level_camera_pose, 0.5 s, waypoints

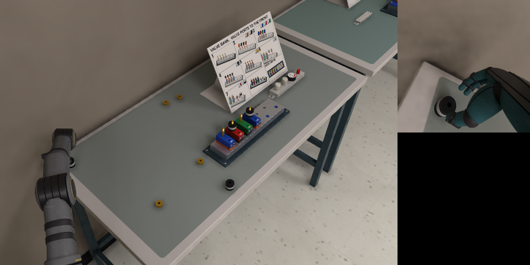R -488 1116 979, 0 100 0, -38 0 92, 43, tips 13 11 104, 20 67 105, 5 67 105. Base. Camera 1173, 0 71 70, 100 0 0
R378779495500600500462500592043t500500500i500500500m500500500 B500500500

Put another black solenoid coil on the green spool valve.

R378788494500600500461500592043
